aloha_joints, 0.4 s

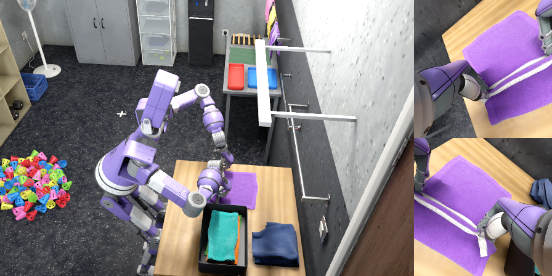R joints 96 27 -90 107 53 -82 83, 445 -6 825, -35 4 -94, 94 0 -35, 0, tips 13 38 124, 22 50 126, 3 51 125, -13 47 122. L joints 123 50 -124 115 63 -53 75, 448 177 825, -35 -3 -94, -94 2 34, 0, tips 15 -37 126, 22 -53 126, 9 -51 126, -13 -47 122. Torso joints 416. Base. Camera 473 -1353 2391, -6 75 -66, 100 10 2
[2.154, 0.879, -2.169, 2.000, 1.097, -0.933, 1.304, 0.00, 0.015, -0.037, 0.126, 0.022, -0.053, 0.126, 0.009, -0.051, 0.126, -0.013, -0.047, 0.122, 1.676, 0.470, -1.568, 1.862, 0.921, -1.427, 1.451, 0.00, 0.013, 0.038, 0.124, 0.022, 0.050, 0.126, 0.003, 0.051, 0.125, -0.013, 0.047, 0.122, 0.416, 0.000, 0.000, 0.000]

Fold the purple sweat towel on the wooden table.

[2.138, 0.852, -2.175, 1.962, 1.089, -0.918, 1.305, 0.00, 0.020, -0.078, 0.105, 0.019, -0.031, 0.115, 0.005, -0.038, 0.120, -0.013, -0.047, 0.122, 1.666, 0.461, -1.575, 1.825, 0.905, -1.408, 1.432, 0.00, 0.020, 0.075, 0.105, 0.019, 0.028, 0.115, 0.005, 0.040, 0.119, -0.013, 0.048, 0.122, 0.416, 0.000, 0.000, 0.000]
